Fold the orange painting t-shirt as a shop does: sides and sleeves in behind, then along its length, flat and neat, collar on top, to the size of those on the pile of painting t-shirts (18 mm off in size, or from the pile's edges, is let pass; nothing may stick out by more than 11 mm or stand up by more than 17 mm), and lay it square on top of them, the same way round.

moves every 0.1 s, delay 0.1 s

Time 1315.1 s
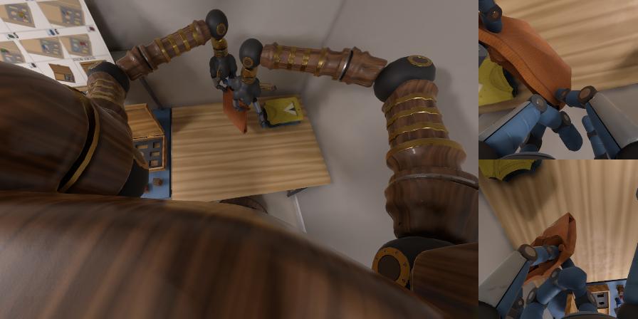C569 R506660381494600508423500436004t500490678i640500661m501514679r526500613e604575331 L484660408505600493422500437002t500507677i474500614m499485680r420500679e395598353 E518569

R476499499500495500500 L471498495500495500500e480500487 B500500476
R476499498500495501500 L471499495500496500500 B500500475
R476499498500495501500 L472499494500496500500 B500500475
R477499498501495500500 L472499494499495501500 B500500476
R476499497501496500500 L472498493499495501500 B500500477
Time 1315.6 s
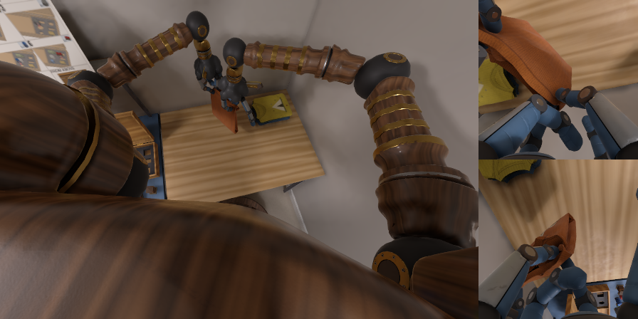C569 R493660381493600506429499429004t500490678i640500661m501514679r526500613e592576334 L468660406506600493428500430002t500507677i474500614m499485680r420500679e383599345 E518569

R476498496500496500500e477499505 L473498493500496500500 B500500477
R477498496500496500500e477497505 L473499492500496500500 B500500477
R478499496501496500500 L474499492500496500500 B500500477
R478499495501496501500 L475499492500496500500e485499485 B500500478
R479499496500496501500 L476499492500496501500 B500500479
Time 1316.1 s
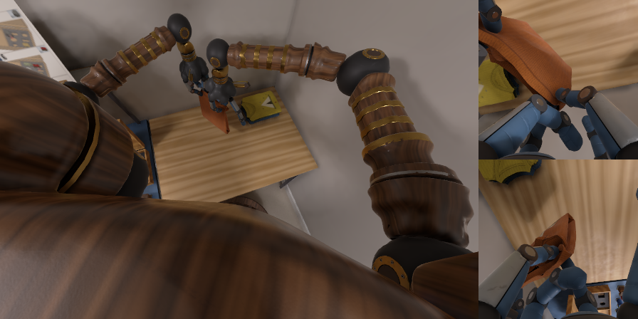C569 R480660380493600506435500424004t500490678i640500661m501514679r526500613e581576337 L453660403507600494434500425002t500507677i474500614m499485680r420500679e373600335 E518569

R480499496500496500500 L477499491500496501500 B500500479
R480499495500496500500 L477499491500496500500 B500500479
R481499494501496500500 L477498491500496500500 B500500480
R482499494501496500500 L479498491500496500500 B500500481
R483499494500497501500 L480499491500496500500 B500500482
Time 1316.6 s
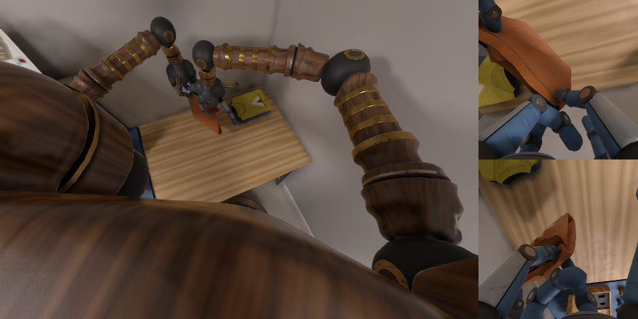C569 R468661378492600506441500419004t500490678i640500661m501514679r526500613e571577338 L440660399507600495440500420002t500507677i474500614m499485680r420500679e365601325 E518569

R483499494500497501500e482499501 L480499491500497501500 B500500483
R484499494500497500500 L481499491500497501500 B500500483
R484498495501497500500 L483499491500497500500e491498488 B500500484
R485499494500497500500 L484499491499497500500 B500500485
R486499494500497500500 L484498492500497500500 B500500485
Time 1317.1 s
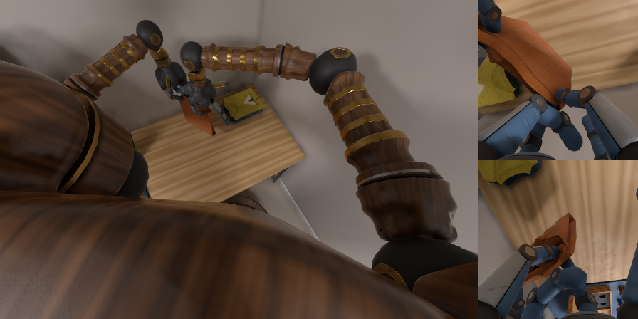C569 R459660376492600505446500416004t500490678i640500661m501514679r526500613e563576338 L429660395507600495446499416002t500507677i474500614m499485680r420500679e360601316 E518569

R488499495500497500500 L485498492500497500500 B500500486
R489498494500497501500 L487499492 B500500487
R489498495501498501500 L488499492500498500500 B500500488
R490499495501498500500 L489499493500498500500 B500500489
R491499495 L490498493500498500500 B500500490
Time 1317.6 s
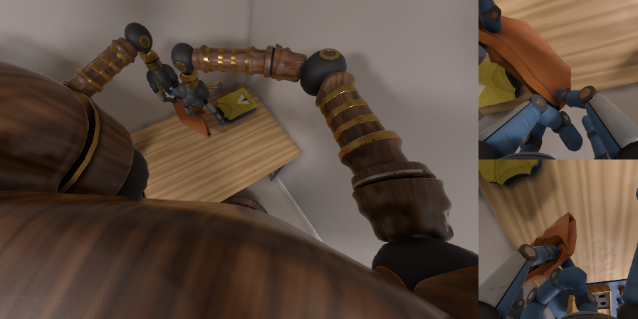C569 R452660374491599505451500413004t500490678i640500661m501514679r526500613e557577338 L421660391507600495450499413002t500507677i474500614m499485680r420500679e356601309 E518569

R492499496500499500500 L491498494500498500500 B500500491
R493499496500498500500 L492499495 B500500492
R494499495 L493499495500499501500 B500500493
R495499496500499500500 L494499495 B500500494
R497498497 L495498495500499500500 B500500495
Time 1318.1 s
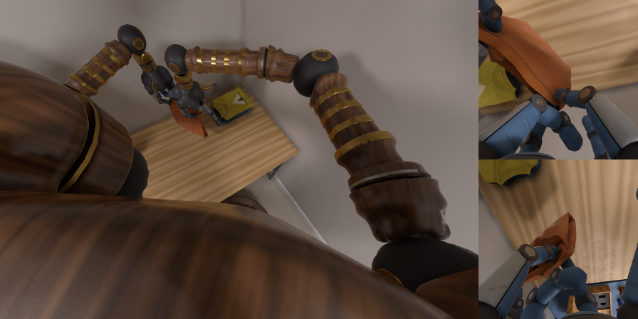C569 R447660372491600504453500412004t500490678i640500661m501514679r526500613e553577337 L416660389507600495452499412002t500507677i474500614m499486680r420500679e355601305 E518569

R498499497 L496499496 B500500496
R498499497 L498499497500499500500 B500500497
R499499498500499500500
L500498498
R500499498
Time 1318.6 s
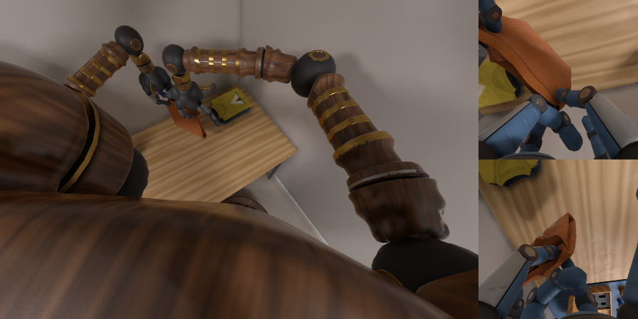C569 R446660372491600504454500411004t500490678i640500661m501514679r526500613e551577337 L415660388507600495453499411002t500507677i474500614m499486680r420500679e354602303 E518569

hold
hold
hold
hold
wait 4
R502497499 L501497500
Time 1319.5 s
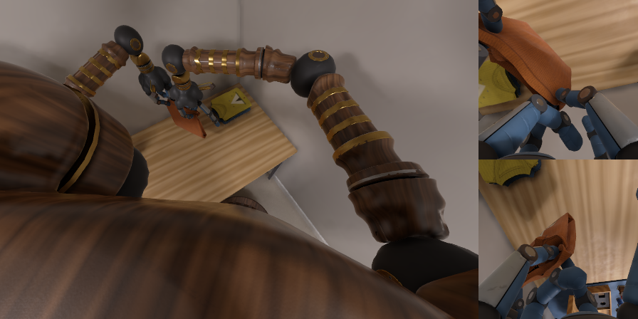C569 R446660372491600504454500411004t500490678i640500661m501514679r526500613e551577337 L414660388507600495453499412002t500507677i474500614m499486680r420500679e354602303 E518569

R503496500501501501500 L502496501501500500500
R503496501 L503497503
R504498502501501500500 L505498504501501500500
R505499503501502500500 L506499505
R505499503500502500500 L506499505500502500500
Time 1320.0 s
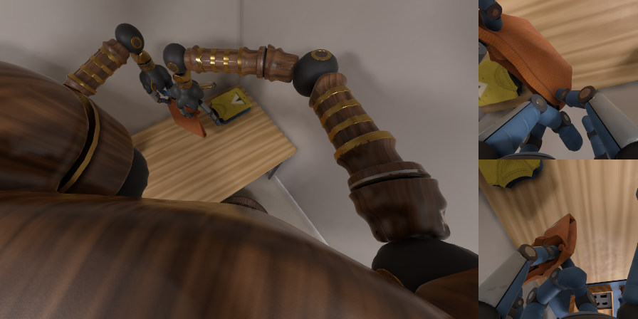C569 R447659373491599505453500412004t500490678i640500661m501514679r526500613e552577337 L416659390507600496453500412002t500507677i474500614m499486680r420500679e354601305 E518569

R505499504500503500500 L506499507501503500500
R506499505501503500500 L507498508501503499500
R507498506501503499500 L509498509501503499500
R507498506501503499500 L510498510501503500500
R507498507501504500500 L510499511501504500500
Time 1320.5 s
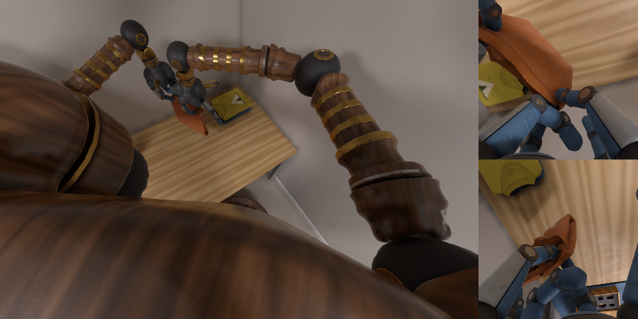C569 R450659377492599506448501415004t500490678i640500661m501513679r526500613e554577337 L419659395508600497448501415002t500507677i474500614m499486680r420500679e357601310 E518569

R509499508501504500500 L511499512501504500500
R509499508501504499500 L512498513501504500500m501511495
R509499508501504499500 L513498514501504499500e508494518
R510498509501505500500 L513498514502505499500e509495518
R511498511501505500500e499497501 L513498514502505500500m501511494
